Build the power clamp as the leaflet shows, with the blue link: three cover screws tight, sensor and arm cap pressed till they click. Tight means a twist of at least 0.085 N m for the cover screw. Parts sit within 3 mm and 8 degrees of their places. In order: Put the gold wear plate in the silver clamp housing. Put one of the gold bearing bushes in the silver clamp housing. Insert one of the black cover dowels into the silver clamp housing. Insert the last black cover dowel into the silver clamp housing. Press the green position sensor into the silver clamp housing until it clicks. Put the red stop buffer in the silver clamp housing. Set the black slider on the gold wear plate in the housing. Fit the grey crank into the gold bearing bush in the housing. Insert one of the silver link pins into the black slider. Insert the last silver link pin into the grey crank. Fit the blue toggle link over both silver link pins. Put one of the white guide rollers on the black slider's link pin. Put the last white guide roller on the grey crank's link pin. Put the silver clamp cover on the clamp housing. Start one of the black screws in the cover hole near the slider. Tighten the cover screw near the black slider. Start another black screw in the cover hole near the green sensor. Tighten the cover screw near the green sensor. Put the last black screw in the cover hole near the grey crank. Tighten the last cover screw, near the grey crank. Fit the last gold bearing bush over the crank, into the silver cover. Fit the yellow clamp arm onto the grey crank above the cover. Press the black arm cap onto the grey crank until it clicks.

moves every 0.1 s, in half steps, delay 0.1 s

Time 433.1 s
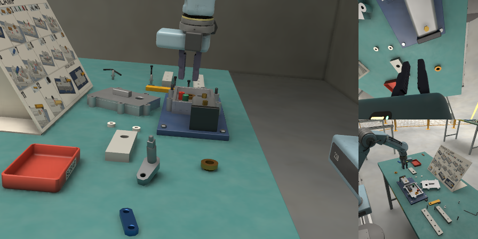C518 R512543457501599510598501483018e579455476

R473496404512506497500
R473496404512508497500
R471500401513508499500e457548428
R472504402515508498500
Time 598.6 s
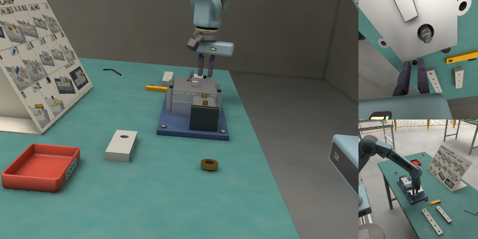C518 R523557532500600501401500511016e581459501

R502500492500382500500
R505500492499382498500e520502534
R506500494499384498500
R507500496500386500500
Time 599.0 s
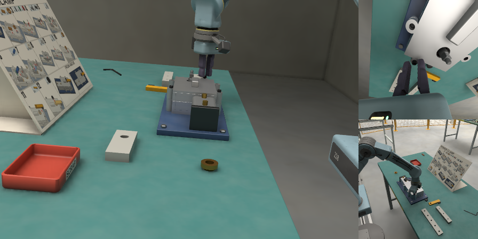C518 R523557530500600500422500437016e585459508

R507500496500384500500
R507500500500388500500
R507502503500388500500
R508502502500386500500
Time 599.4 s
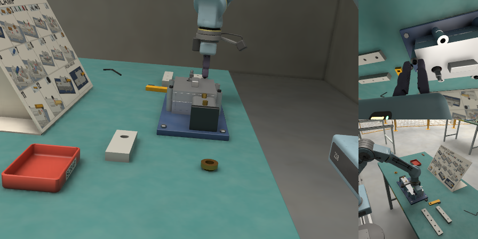C518 R525557530500600501507501400016e589460514

R507500503500388500500e520510537
R505500504500390500500
R503500505500390500500
R503500505499392498500
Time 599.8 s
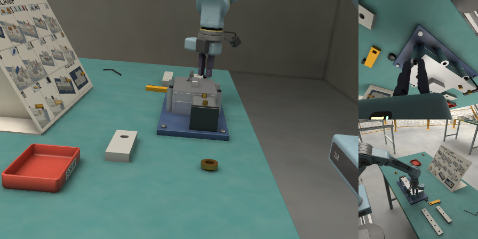C518 R526557531500600501580501440016e593461521

R501500506499394498500
R502500508498394501500
R500500507498394501500e514518536
R499500505500398500500
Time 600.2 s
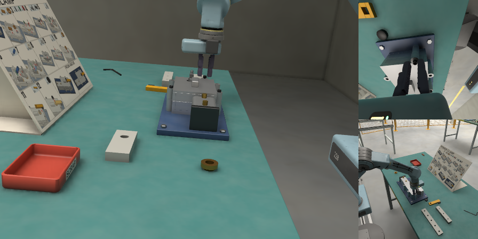C518 R527557532500600501599500516016e596464527

R496502505500420500484
R496500500500458500500
R496500498500502500500
R497500495500550500500
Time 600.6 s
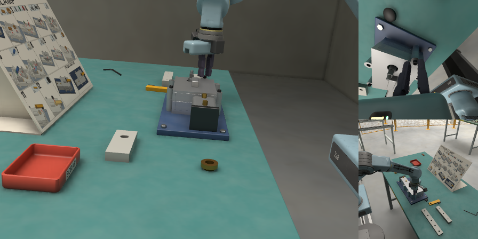C518 R526557533500600501581500558016e597467532

R500500496500584500500
R500500496500600500500e493488476
R500500496500604500500
R500500496500608500500
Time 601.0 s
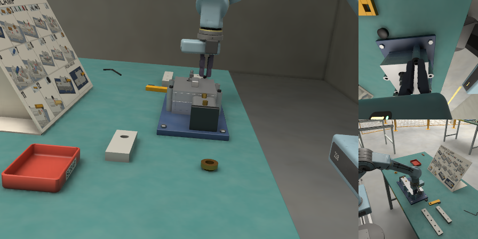C518 R526557532500600500600500499008e596465528

R498500497500606500500
R498500497502608499500
R498500497502612499500e487488470
R496500498502612499500
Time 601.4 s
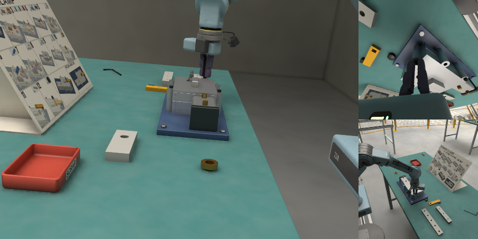C518 R526557531500600500575500434007e593462521

R496500498500612500500
R495500499500612500500
R495500499500612500500
R496500500502614499500
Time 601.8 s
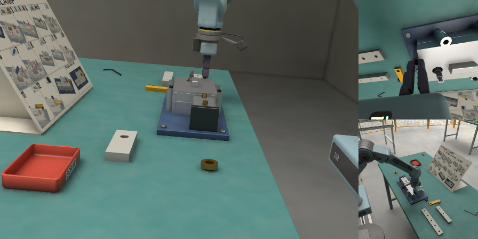C518 R525557531500600500490500400007e590460515

R496500500502616499500e484494472
R497500502500618500500
R497500502500616500500
R497500502500616500500
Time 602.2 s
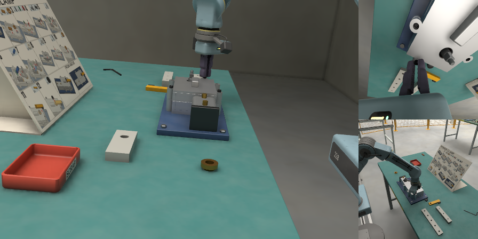C518 R524557531500600500424500435007e586459509

R498500504500620500500
R498500504500618500500
R500500504500618500500
R500500504500616500500e486502476
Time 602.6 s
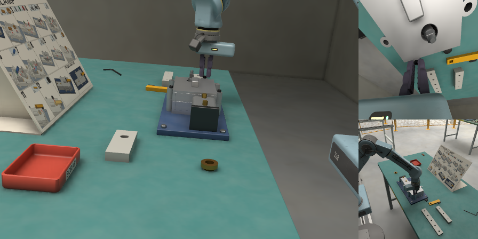C518 R524557532500600500404500530007e582458501

R502500503500616500500
R502500503500616500500
R504500502501618502500
R504500502501610502500
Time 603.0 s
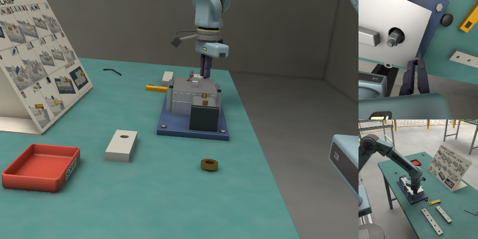C518 R524557533500600500462500593007e578459495

R503500501500602500500
R503500501500570500500
R500500500500532500500
R500500500
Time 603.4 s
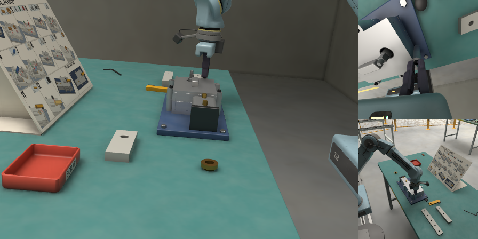C518 R525557533499600500524500597007e575460488

hold
R500500500500498500514
R499500503500474500508e506498515
R498500504500436500500
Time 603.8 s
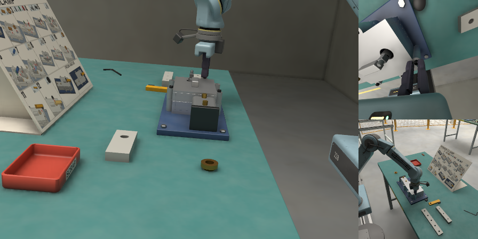C518 R525557533499600500523500597014e574460488

R495500503500406500500
R493500500500392500500
R493500497500384500500
R493500497500382500500
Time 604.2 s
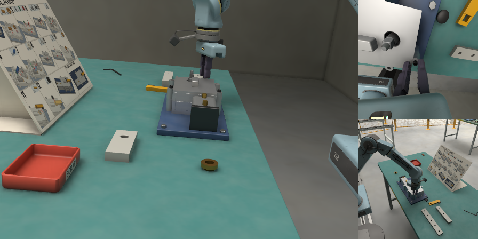C518 R524557533499600500454500589016e577459494

R495500496500382500500e520498537
R497500495500384500500
R499498494500382500500
R499500491500382500500
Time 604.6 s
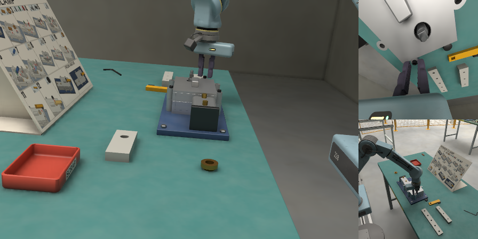C518 R523557532499600500402499519016e581459501

R502500492500384500500
R503500493500384500500
R506500494500382500500
R507500496502382499500e520504534
